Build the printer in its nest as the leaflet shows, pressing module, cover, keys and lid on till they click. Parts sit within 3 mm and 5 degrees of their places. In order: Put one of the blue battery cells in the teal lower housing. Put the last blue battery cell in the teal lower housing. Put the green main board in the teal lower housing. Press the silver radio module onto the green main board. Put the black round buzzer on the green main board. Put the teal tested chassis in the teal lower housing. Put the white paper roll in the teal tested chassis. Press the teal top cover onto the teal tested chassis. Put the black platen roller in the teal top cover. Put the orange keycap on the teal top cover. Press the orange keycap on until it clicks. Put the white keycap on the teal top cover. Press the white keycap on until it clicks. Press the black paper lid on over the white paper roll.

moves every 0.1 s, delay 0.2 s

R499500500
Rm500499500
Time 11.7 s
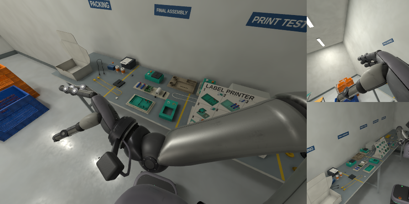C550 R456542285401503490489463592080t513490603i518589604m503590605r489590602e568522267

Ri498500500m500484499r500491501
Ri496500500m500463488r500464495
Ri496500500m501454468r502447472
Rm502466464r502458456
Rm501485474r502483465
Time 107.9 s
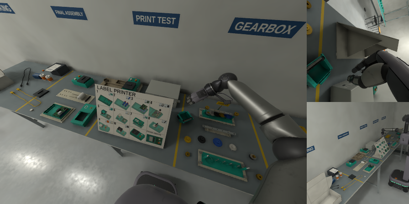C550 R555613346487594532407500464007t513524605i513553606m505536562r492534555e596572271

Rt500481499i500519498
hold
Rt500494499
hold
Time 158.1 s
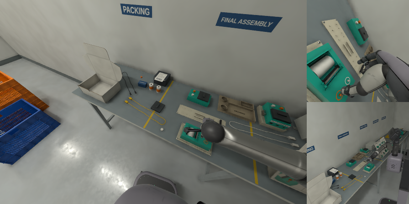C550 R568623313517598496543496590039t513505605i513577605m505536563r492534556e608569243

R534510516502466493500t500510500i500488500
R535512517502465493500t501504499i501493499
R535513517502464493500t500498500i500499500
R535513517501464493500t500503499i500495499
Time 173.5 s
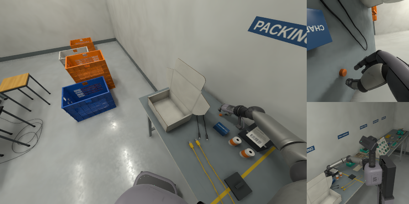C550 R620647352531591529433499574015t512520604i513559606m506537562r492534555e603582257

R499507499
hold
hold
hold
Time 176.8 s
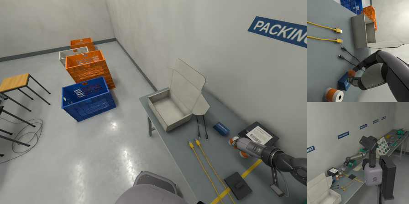C550 R596621289529591531427500569006t513526604i513552606m506538553r492536547e596581188

Rm500499502r500499502
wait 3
R499500501
hold
hold
B498499497
B493496488
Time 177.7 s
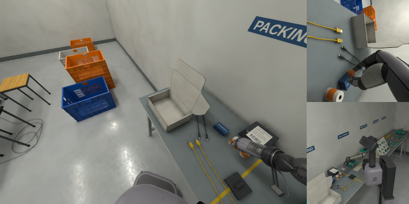C550 R596621290529591531427500569006t513525605i513552606m506537556r492535550e596581189

B485492475
R500499498 B477488461
B469485450
R499498498501500500500 B463482440
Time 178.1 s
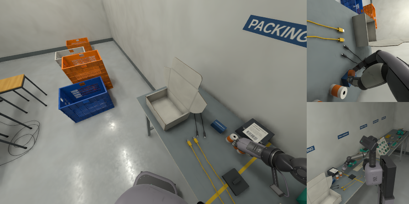C550 R596621289529591530427500569006t513525605i513552606m506537556r492535550e597581187

B459480432
B456479427
B454478424
B454478424
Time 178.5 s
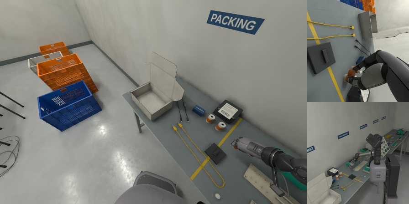C550 R596621289529591531427500569006t513525605i513552606m506537556r492535550e596581188

B456479427
B459480432
B463482439
B469485448
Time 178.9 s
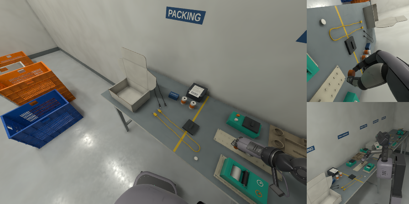C550 R596621290529590531427499569006t513525605i513552606m506537556r492535550e596581184

B476488459
B483492472
B491496486
hold
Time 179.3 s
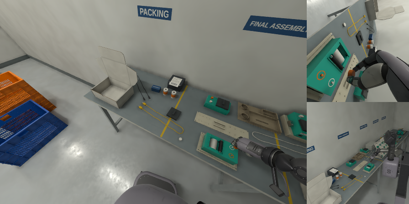C550 R596621290529590531427499569006t513525605i513552606m506537556r492535550e596581188

hold
hold
hold
hold
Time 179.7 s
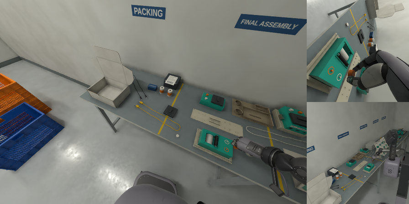C550 R596621290529591531427500569006t513525605i513552606m506537556r492535550e597581188

hold
hold
R499509502
R499518503
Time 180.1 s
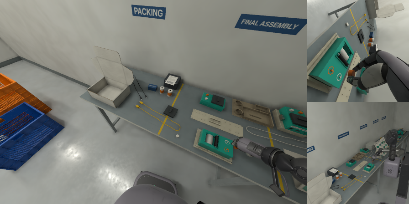C550 R596621290529590531427500569006t513525605i513552606m506537556r492535550e596581189

R499527504
R499530504
R499527503
R499521502
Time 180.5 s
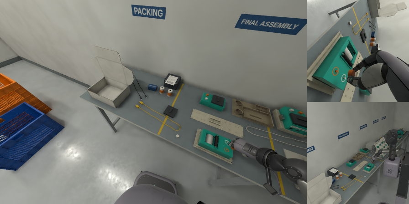C550 R596629291529591531427500569006t513525605i513552606m506537556r492535550e597580190

R499512501
hold
hold
hold
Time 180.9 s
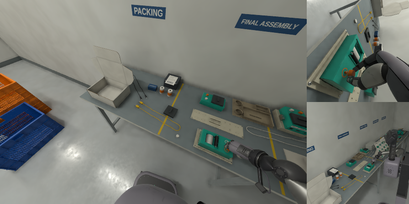C550 R596635291529590531427500569006t513525605i513552606m506537556r492535550e598580191

R499500501501500500500
R498501502503500500500
hold
R499501501
R499503501
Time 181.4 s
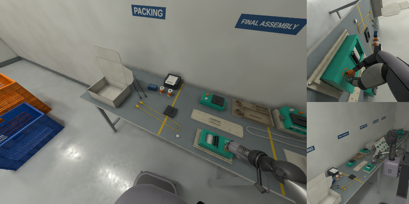C550 R596635291529590533427498569006t513525605i513552606m506537556r492535550e598580191

R499506500
R499507500
R499507500
hold
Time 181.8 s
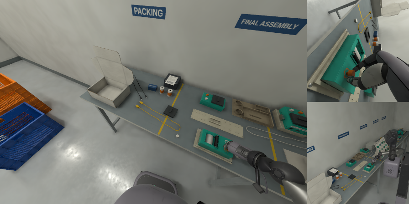C550 R596637291529590534427498569006t513525605i513552606m506537556r492535550e598580191

R499502501
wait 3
Rt500504499i500496499
Rt500501500i500499500
Rt500499500i500501500
Rt500498500i500502500
Rt500497500i500503500
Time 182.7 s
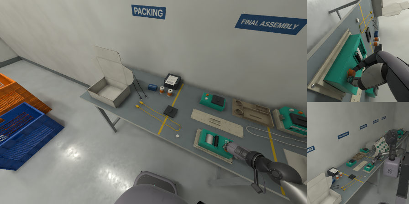C550 R596638291529590533427498569008t513524605i513553606m506537556r492535550e598580191

Rt500496500i500504500
hold
Rt501497500
hold
Rt501499500
R500499500
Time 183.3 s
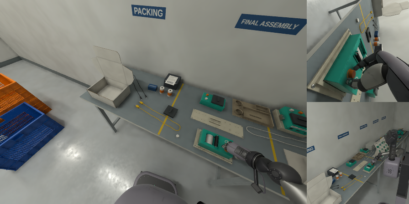C550 R596638291529590534427498569014t513520605i513557606m506537556r492535550e598580191

R502493499
R504488497
R508489494t500502500m500500502r500499502
R510495492m500500504r500499504
R508502494m499500505r500499504
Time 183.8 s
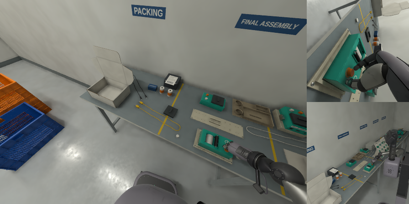C550 R597636291529590534427498569014t513520605i513557606m506537556r492535550e597580189

R504507497t499501500r500500503
R501510500r500500502
R500512500i500499499m500500501
R500514500m500500501
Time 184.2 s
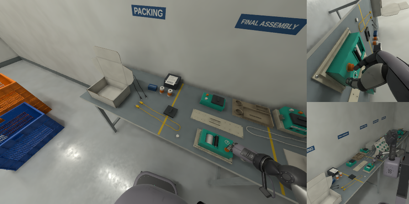C550 R600636289529589534427497569012t513522605i513557606m505536561r492534554e596581188

R501515500
hold
R501512499
R501504500i500500501
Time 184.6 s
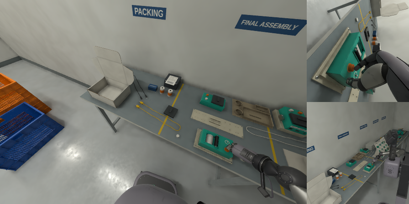C550 R600637289529589536427496569012t513522605i512556604m505536562r492534555e597581189

R501496500
R501494500
Ri501499501
hold
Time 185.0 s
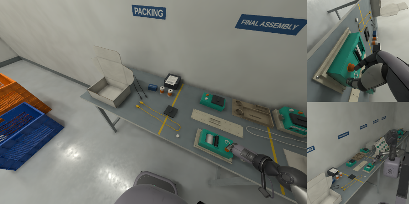C550 R600636289528589535427496569012t512522605i512557605m505536562r492534555e596581188

hold
hold
R498488501t500498500i499502499
R494478503500498500500
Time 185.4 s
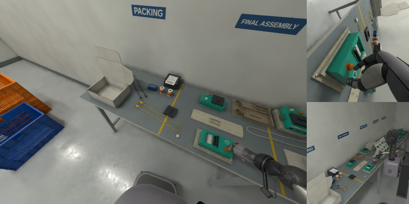C550 R600635288529590534427498569012t512522605i513557606m505536562r492534555e596581188

R477478509500492500500
R459486517499484500500
R445495523499479500500i500501500
R439501526499477500500
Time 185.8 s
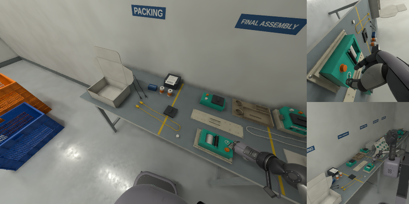C550 R595629290527590535424498565015t512520605i513558605m505536562r492534555e598580190

R436503527499476499500
R436504527499476499500
R435504527499475500500
R436504526499476500500
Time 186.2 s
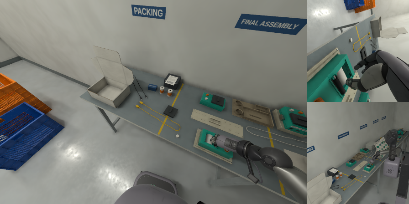C550 R574629300517590540409499541015t512520605i513559605m505536562r492534555e606577207

R436504526499476500500
R438505525499477500500
R448515521499481500500
R462524515500486500500
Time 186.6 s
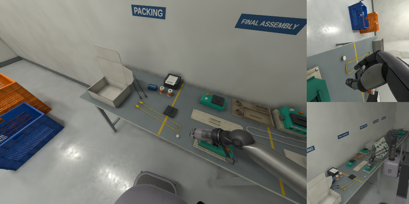C550 R551631309505591542401500512015t512520605i513559605m505536562r492534555e610571233

R479528508e494511530
R491524502e497511513
R498514500501499500500
hold
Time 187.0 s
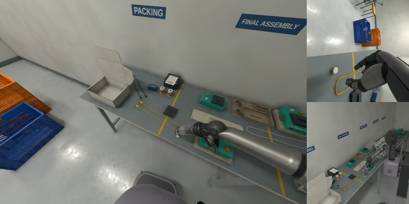C550 R539638314499591541400500497015t512520605i513559605m505536562r492534555e608572246

R499501500
hold
hold
hold
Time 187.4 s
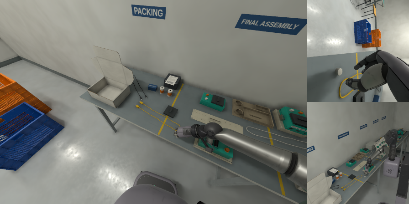C550 R539642314498591542400500496015t512520605i513559605m505536562r492534555e607574248

R499508499
R499516499
R499521499
R499520499
R499516500
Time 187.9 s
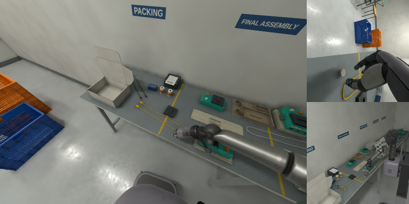C550 R538645314498591542400500496015t512520605i513559605m505536562r492534555e607574248

R499513499
R499507500500500500500
hold
hold
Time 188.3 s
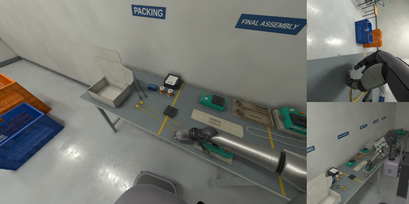C550 R538651314498591542400500496015t512520605i513559605m505536562r492534555e606577250

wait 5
Rt500506500i500496500
hold
Rt500505500i500496500
Rt500505500i500496500
Rt500505500i500496500
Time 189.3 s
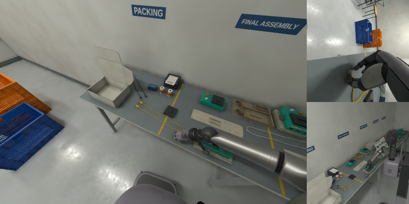C550 R538651314498591542400500496009t512525605i513556605m505536562r492534555e606577250

Rt500501500i500499500
Rt501504499i501496499
Rt501508497i501491497m500500498r500500498
Rt501511496i501489496m500500497
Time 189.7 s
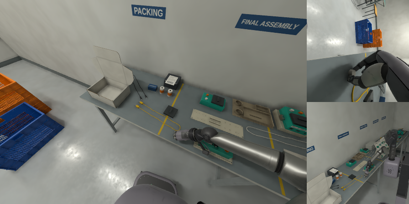C550 R538651314498591542400500496006t512527605i513555606m505536562r492534555e606577250

Rr500500498
R498493499t501510497i502491498m500500497r500500498
R498482499500501500500t501506498i501495499r500500498
R501466499500502500500t500505499i500496499m500500497r500500498
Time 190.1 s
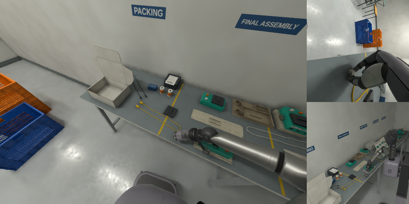C550 R538651314498591542400500496004t513528604i513553605m505537559r492534553e606577250

R506452499500503500500r500500498
R519451496500508500500r500501498
R538463492500516500500i501495499e509496449
R555479489500522500500t501506498i501494498
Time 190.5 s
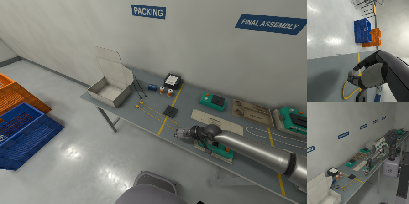C550 R540639313499591542400500498005t512527604i513554605m505537556r492534550e608571243

R564491487500525500500t501508498i501493498m500501499
R566497486499525500500t501506498i501494498r500501499
R566500486499524500500t501508498i501493499
R567500487500524500500t501509497i501492498m500500499
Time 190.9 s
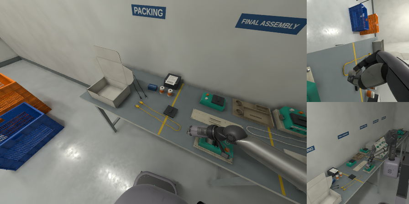C550 R559631310510591541403500524005t512527604i513553605m505537555r492535549e609573222

R568500486500524499500t501505499i501495499
R566500487500524499500m500500501
R561500488499522499500r500499501e491503473
R548503491500517500500i500495499e493501483
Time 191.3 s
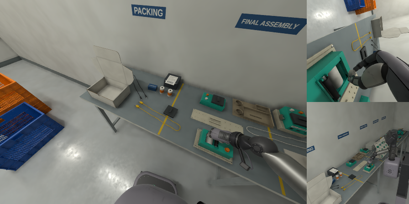C550 R584631304521591536414499552005t513527604i513554605m505537554r492536548e606578205

R530510495500511500500
R514512498
R504508499500502499500
R500503500
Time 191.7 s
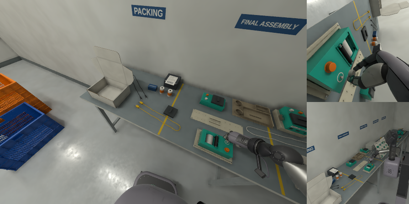C550 R600634301528591531426499567005t513527605i513554606m505537555r492535549e604578201

hold
hold
hold
R499500500501500500500
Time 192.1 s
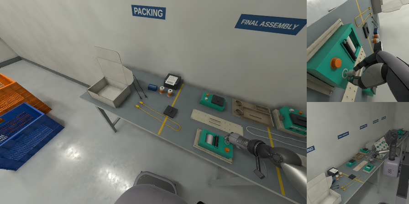C550 R601635301529591531427500568005t513527605i513554606m505537555r492535549e604578201

R500501500502500500500
hold
R500501500
R499503501
R499506500
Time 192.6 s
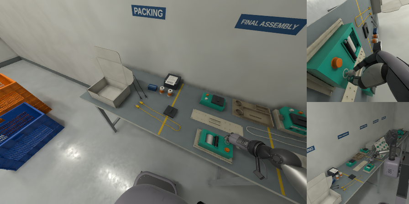C550 R601636301528590533427498568005t513527605i513554606m505537555r492535549e604579201

R499507500
R499507500
hold
Rt501506498i501493498
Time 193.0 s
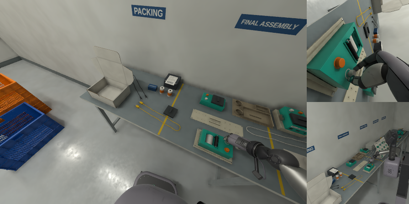C550 R601638301529590533427498568005t512528604i513554606m505537555r492535549e604579201

Rt501507498i501492497
Rt501508498i501491497m500500499r500501499
Rm500500498
Rt501507498i501494498m500500499
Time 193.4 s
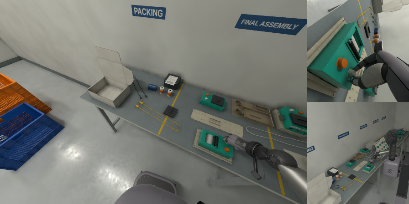C550 R601639300529590533427498568005t512527604i513553605m505537555r492535549e604578201

Rt500502499i500498499r500499500
Rt500499500i500501500m500500501r500499501
Rt500498500i500502500
Rt500498500i500503500m500500501
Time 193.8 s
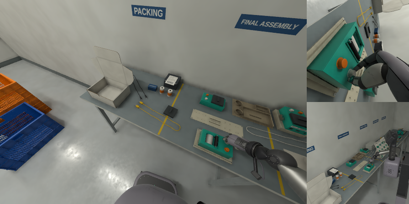C550 R601639300529590533427498568006t512527604i513554605m505537554r492535549e604578201

Rt500498500
R500498500t500497500i500501500m500500502r500500501
R501493499m500499504r500499503
R504488498t501498500m500499504r500499504
